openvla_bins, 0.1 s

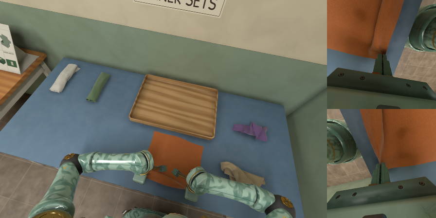R 115 365 752, -6 54 84, 29 -79 53, 2. L -92 308 780, -5 54 84, -28 80 -53, 1. Base. Camera 874, 5 -53 -85

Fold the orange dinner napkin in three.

130 124 127 124 127 129 9 130 122 127 124 126 129 0 128 128 128
